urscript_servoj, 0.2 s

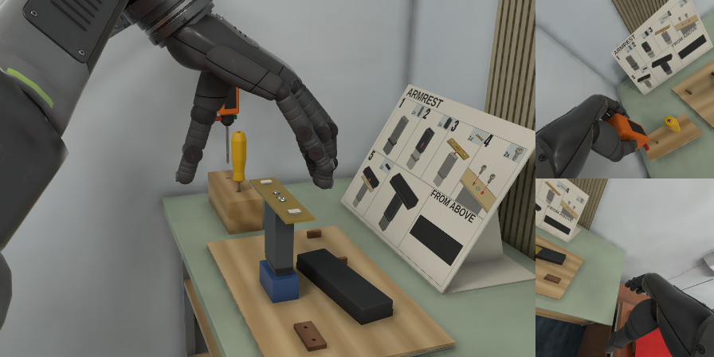R joints 116 22 -65 92 -111 105 -118, 556 -63 1060, 0 0 -100, 100 0 0, 96, tips 15 -12 123, 21 106 124, 4 106 125, -13 107 122, -28 104 102. L joints 121 65 -76 38 80 -80 -16, 548 680 996, -2 -1 -100, -97 -22 2, 36, tips 16 -20 124, 21 -72 126, 4 -71 125, -12 -69 120, -27 -68 109. Torso joints 153. Camera 527 -570 1236, 8 94 -34, 100 -8 0
servoj([2.0317, 0.3890, -1.1371, 1.5970, -1.9423, 1.8377, -2.0642]) # right
rq_move(0) # right
set_thumb([0.015, -0.012, 0.123]) # right
set_index([0.021, 0.106, 0.124]) # right
set_middle([0.004, 0.106, 0.125]) # right
set_ring([-0.013, 0.107, 0.122]) # right
set_little([-0.028, 0.104, 0.102]) # right
servoj([2.1145, 1.1379, -1.3337, 0.6670, 1.3948, -1.4042, -0.2820]) # left
rq_move(160) # left
set_thumb([0.016, -0.020, 0.124]) # left
set_index([0.021, -0.072, 0.126]) # left
set_middle([0.004, -0.071, 0.125]) # left
set_ring([-0.012, -0.069, 0.120]) # left
set_little([-0.027, -0.068, 0.109]) # left
set_torso([0.153])

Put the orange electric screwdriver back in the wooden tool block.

servoj([2.0503, 1.1788, -1.3204, 0.7287, 1.4212, -1.3695, -0.2670]) # left
rq_move(200) # left
set_thumb([0.019, -0.058, 0.111]) # left
set_index([0.021, -0.051, 0.120]) # left
set_middle([0.004, -0.063, 0.123]) # left
set_ring([-0.012, -0.064, 0.119]) # left
set_little([-0.027, -0.067, 0.109]) # left
